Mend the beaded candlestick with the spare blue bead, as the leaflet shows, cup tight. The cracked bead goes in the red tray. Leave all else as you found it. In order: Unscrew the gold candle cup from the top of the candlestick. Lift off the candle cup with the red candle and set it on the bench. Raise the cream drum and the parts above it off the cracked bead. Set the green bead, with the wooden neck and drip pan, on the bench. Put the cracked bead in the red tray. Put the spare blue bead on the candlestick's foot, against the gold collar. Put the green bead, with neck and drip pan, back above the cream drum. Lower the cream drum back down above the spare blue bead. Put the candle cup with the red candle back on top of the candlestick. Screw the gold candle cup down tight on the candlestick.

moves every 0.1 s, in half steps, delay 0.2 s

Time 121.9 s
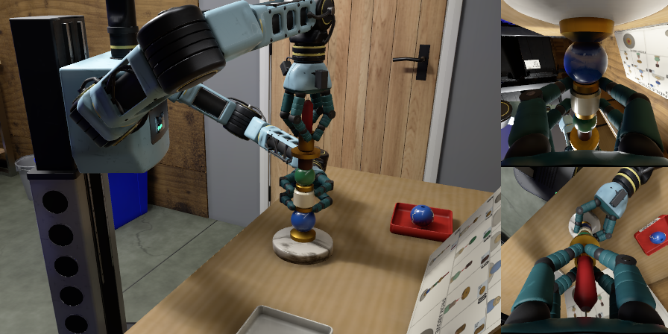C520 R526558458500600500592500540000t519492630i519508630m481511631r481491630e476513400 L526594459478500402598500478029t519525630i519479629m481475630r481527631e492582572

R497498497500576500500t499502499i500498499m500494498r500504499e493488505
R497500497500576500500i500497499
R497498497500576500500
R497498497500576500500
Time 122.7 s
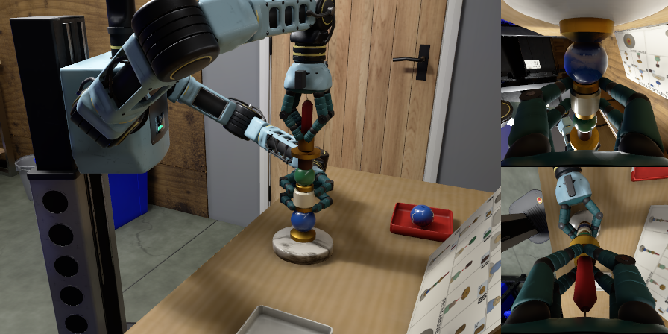C520 R526558458500600500590500456000t519491630i519507630m481511631r481492631e474509402 L526594459478500402598500478029t519525630i519479629m481475630r481527631e492582572

R496498499500576500500t500501500i500501500m500497499r500501500e492486506
R497500497500574500500
R496498499500560500500m500498499
R496498499498544499500t500501500i500502501r500500499
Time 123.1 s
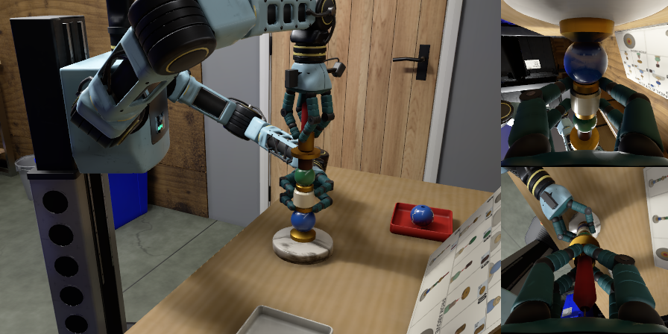C520 R526558458500600500560500420000t519491631i519506630m481510631r481492630e473507402 L526594459478500402598500478029t519525630i519479629m481475630r481527631e492582572

R496498499498532499500
R497500500500488500500r500499500 L497498500500500500500
hold
hold
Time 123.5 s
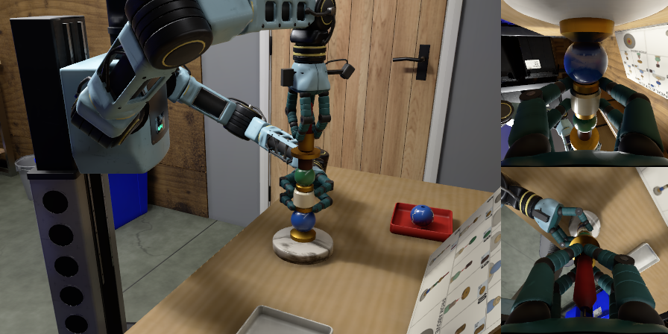C520 R526558458500600500530500405000t519491631i519506630m481511631r481492630e472505403 L526594459478500403597500478029t519525630i519479629m481475630r481527631e492582572

hold
hold
Rt499499500i500502501m500499500
Rt499496500i500506501m500503500r500496500
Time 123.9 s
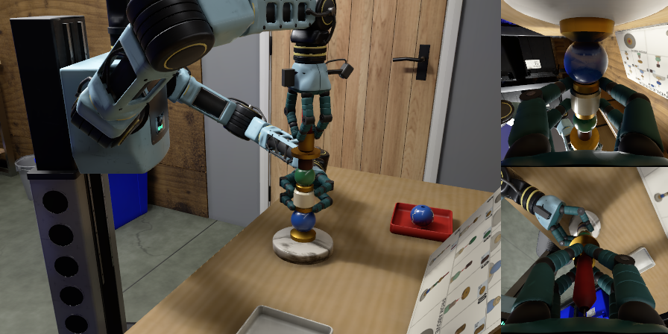C520 R526558458500600500537500407000t519491631i519507630m481510631r481491631e473506403 L526594459477499403597500477029t519525630i519479629m481475630r481527631e492582572

Rt499492500i500510501m500506500r500493501
R496498499500492500500t500492500i500511501m500508500r500491501 Lt500490497i499514495
R496498499500454500500t500493500i500511501m500507500r500492501
R497500500500410500500t500497500i500507500r500496500e508514496
R499500502500380500500i500502500m500501500
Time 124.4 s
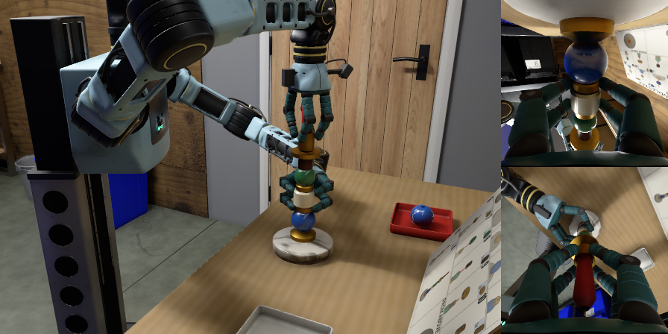C520 R526558458500600500540501408016t519483631i519515631m481516631r481484631e473506403 L526594459478500403597500478029t519525630i519479629m481475630r481527631e492582572

R499500502500368500500
R497498500500366500500t500501500i500498500e514520493
R497498500501366498500i500499500
R497498500501366498500e511516496
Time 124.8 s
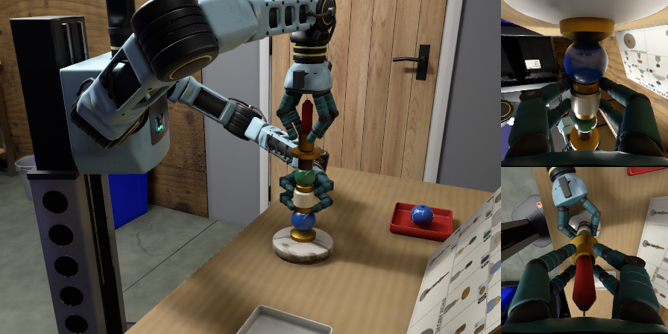C520 R526558458500600500590500457021t518481631i519519631m481518631r481482631e474510402 L526594459478500403597500478029t519525630i519479629m481475630r481527631e492582572

R499500502502366501500
R499500502500366500500
R499500502500366500500e511518499
R496498502500366500500
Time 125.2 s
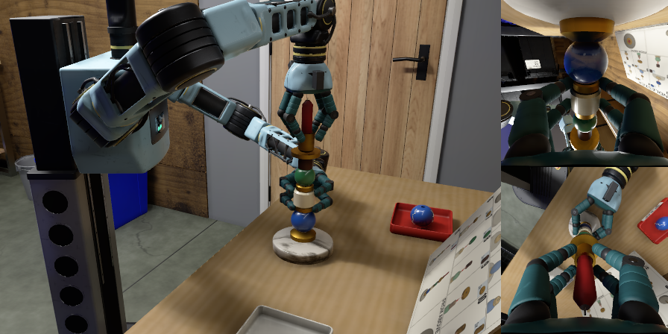C520 R526558458500600501593500537020t518482631i519518631m481518631r481482631e476513400 L526594459478499403597500478029t519525630i519479629m481475630r481527631e492582572

R496498502500366500500t500505500i500495500m500495500r500506500
R497498500500366500500e510516500
R499500502500372500500t500505500i500495500m500495500
R497500500500410500500t500505500i500495500m500495500r500506500
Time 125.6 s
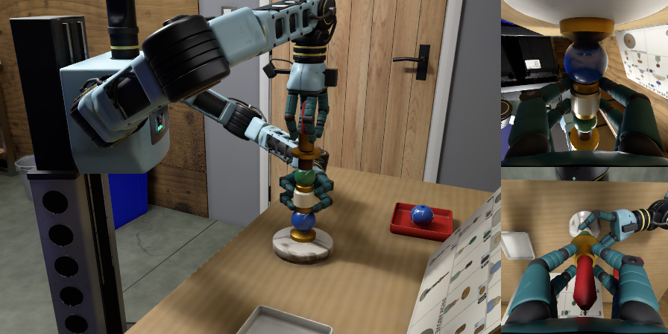C520 R526558458500600501535500593015t518485631i519516631m481516631r481484631e478516400 L526594459478500403597500478029t519525630i519479629m481475630r481527631e492582572

Rt500505500i500495500m500500499r500506500
Rt500503500i500495500m500501500r500506500
Rt500503499i500495498m500494498r500505498
Rt500508496i500486493m500483494r500513493
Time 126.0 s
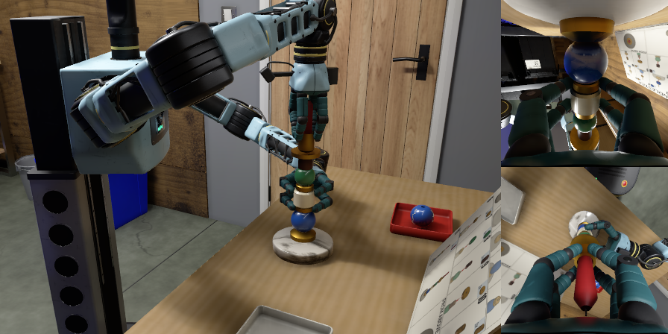C520 R526558458499600501487499599006t519490631i519512631m481512631r481489632e479518399 L526594459478499403597500478029t519525630i519479629m481475630r481527631e492582572

Rt500513493i500478488m500476488r500521488
Rt500514492i500478487m500476487r500523486
R497498500500512500500t500512493i500479488m500478488r500522487
R497496500500532500500
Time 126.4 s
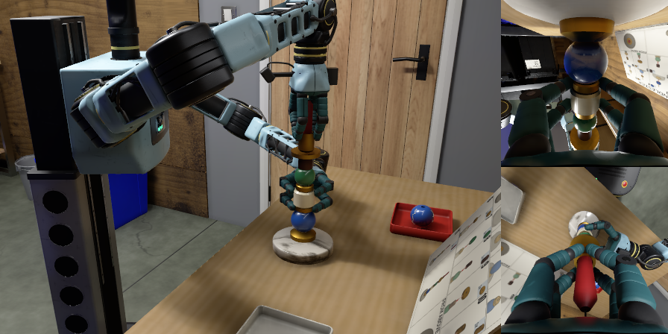C520 R526558458499600500487499599000t519493630i519509630m481509630r481492631e479519399 L526594459478499403597500478029t519525630i519479629m481475630r481527631e492582572

R497496500500552500500t499509496r500521488e497490503
R497496500500562500500
R497496500500566500500
R497494500498566499500t499508496i500482490m500480489r500520489 Li499514496r499476492
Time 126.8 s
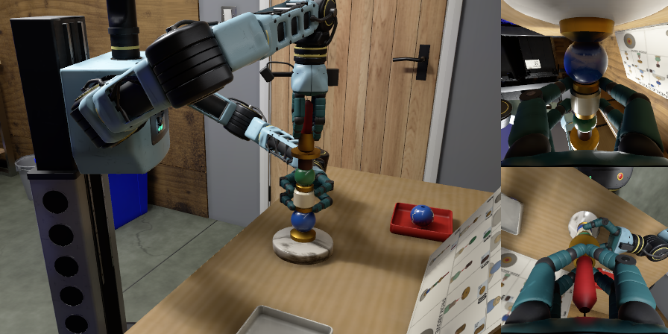C520 R526558458499600501507499600000t520497627i519506629m481507629r481494630e479518399 L526594459478499403597500478029t519525630i519479629m481475630r481527631e492582572

R497494500498566499500
R497494500500566500500e496488505
R496498502500480500500
hold
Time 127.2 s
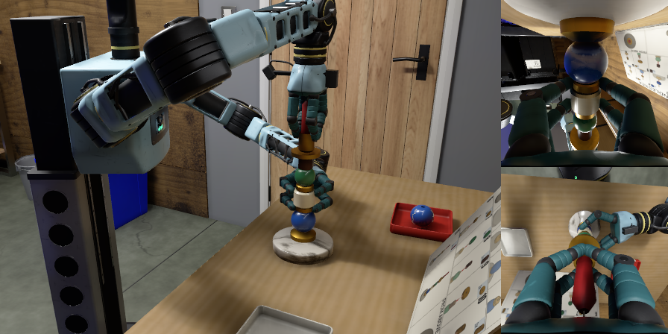C520 R527559458500600500545500589000t520497628i519504629m481506629r481495629e478517400 L526594458477499403597500477029t519525630i519479629m481475630r481527631e492582572

hold
hold
R497498500
R497498500500504500500
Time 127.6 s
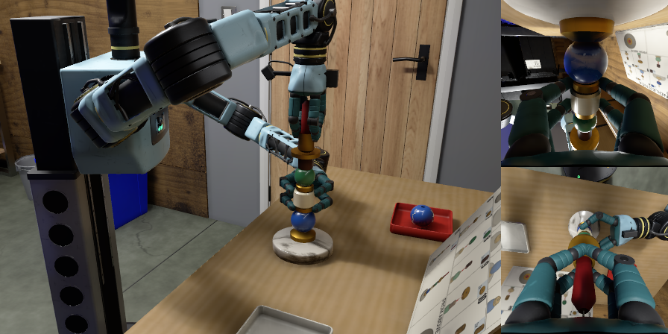C520 R526559458500600500533500595000t520498627i519505629m481504629r481494630e478517400 L526594458477500403597500477029t519525630i519479630m481475630r481527631e492582572

R497498500500518500500
R497498500500532500500m500483491
R497498500500542500500t498504499i500487494m500488494r500515493
R497498500500540500500t498506498i500485492m500485492r500517491
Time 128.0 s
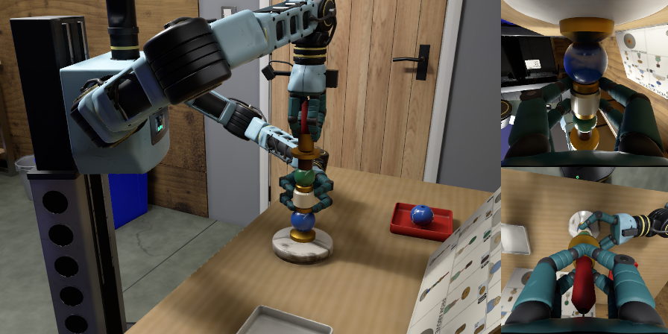C520 R526559458500600500536500593000t520498627i519505629m481505629r481494630e478517400 L526594458478500403597500478029t519525630i519479630m481475630r481527631e492582572

R497498500500528500500t498508496i500483491m500482490r500519490
Rt498510494i500482489m500479488r500520488
Rt498510495
hold
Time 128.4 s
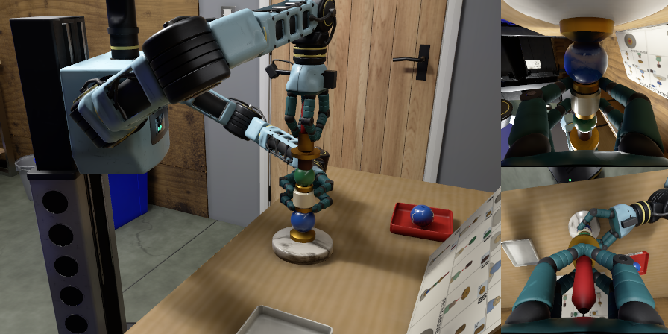C520 R526558458500600500556500583000t520497628i519504629m481506630r481495630e478517400 L526594458477500403597500477029t519525630i519479630m481475630r481527631e492582572

hold
Rt499508496i500484491m500482490r500518490
Rt499488505i500505503m500503502r500497502
Rt499459508i500541507m500539507r500460507
Rt499445505i500558503m500556502r500442502 Lt500493498i500510497m500516495r500482494
Rt499449497i500562496m500558496r500438495 Lt500498500i500504499m500506499r500494499
R497498503t499471494i500535494m500534494r500465493 Lt500501500i500499500m500499500r500501500
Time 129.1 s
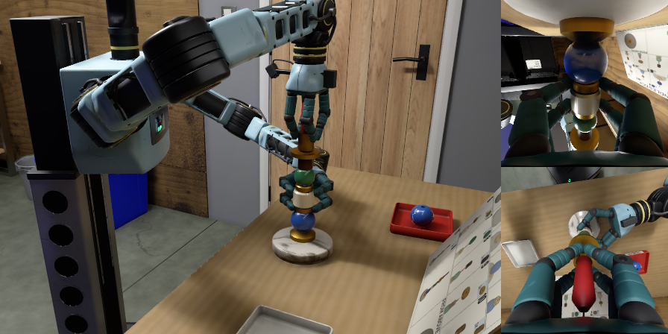C520 R526558458500600501556500583000t520492631i519505630m481508631r481494631e478517400 L526594458477500403597500477029t519525630i519479630m481475630r481527631e492582572

R492490506t499488496i500514496m500514496r500486496 Lt500503500i500497500m500497500r500503500
R485482511m500503499 L499498504t500505500i500495500m500495500r500505500
R468480523r500500501e495484506 L501494514t500518501i500478501m500482501r500517500
R451482535r500501500e493482505 L505488532t500528501i500468501m500472501r500527500
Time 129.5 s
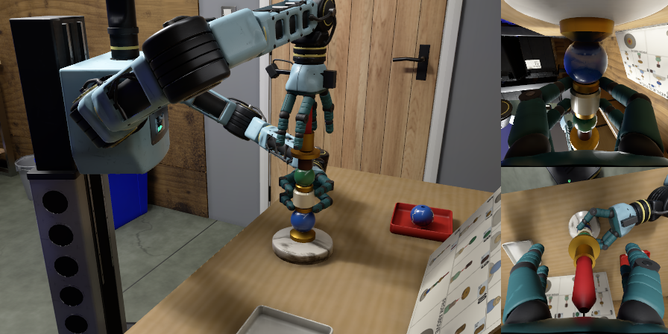C520 R526558458500600501557500582112t519435632i519566632m481565632r481434631e478517400 L526594458477500403597500477032t519526630i519478630m481473630r481529631e492582572

R425486547e489480504 L513478565t500532501i500464501m500467501r500532500
R403488552e486480501 L521470595t500521500i500474499
R384488534 L525464614t500512499i500485499
R376484509 L525464614m500495499
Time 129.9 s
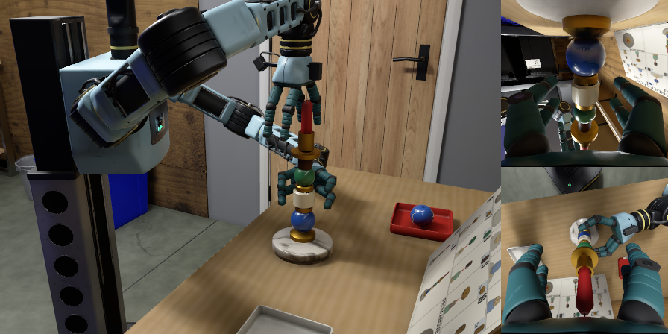C520 R519555463500600500557500582112t518434631i519566631m481566631r481434631e477514400 L527592463478500402598500478089t519554632i519449632m481448632r481553632e492581576

R379482483 L519470591
R394484472 L513480563
R419488472e459506468 L505488532
R446492481
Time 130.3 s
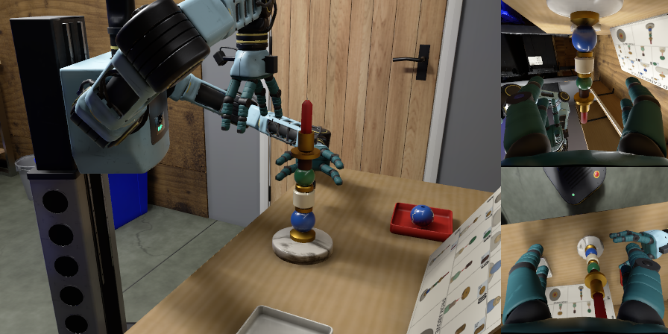C520 R498553466501600500557499582112t518434631i519566631m481566631r481434631e470512396 L532587483478500402598500478111t518566631i519434631m481434631r481566631e489577589

R471494491
R487498497
hold
hold
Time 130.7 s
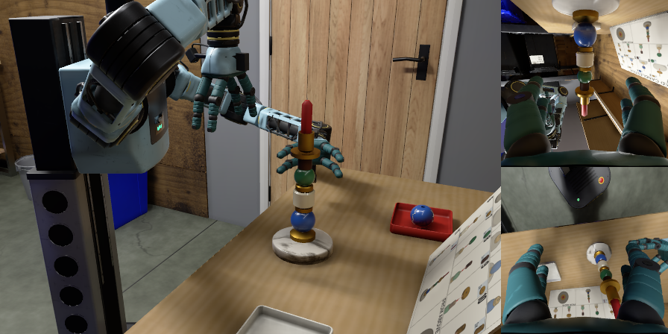C520 R487551462501600501557499582112t518434631i519566631m481566631r481434631e464513391 L533585487478500402598500478111t518566631i519434631m481434631r481566631e489576592

hold
hold
hold
hold
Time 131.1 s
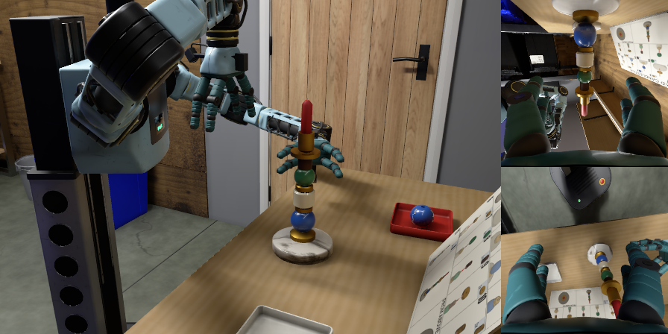C520 R487551462500600501557500582112t518434631i519566631m481566631r481434631e464513391 L533585487478500403597500478111t518566631i519434631m481434631r481566631e489576592

R499500502
hold
hold
hold
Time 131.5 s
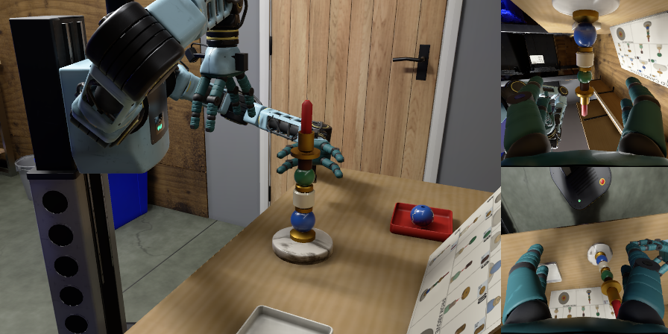C520 R487551462500600500557500582112t518434631i519566631m481566631r481434631e464513391 L533585487478500403597500478111t518566631i519434631m481434631r481566631e489576592

done
